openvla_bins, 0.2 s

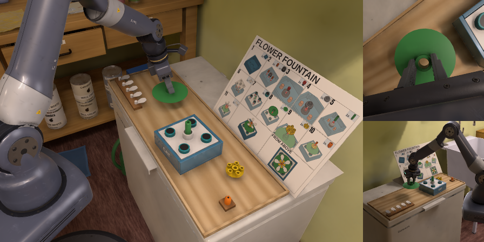R -41 -120 1067, 26 68 69, 22 65 -72, 31. Base. Camera 746, 0 -75 -67

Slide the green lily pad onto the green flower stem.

141 144 92 127 125 126 57 128 128 128
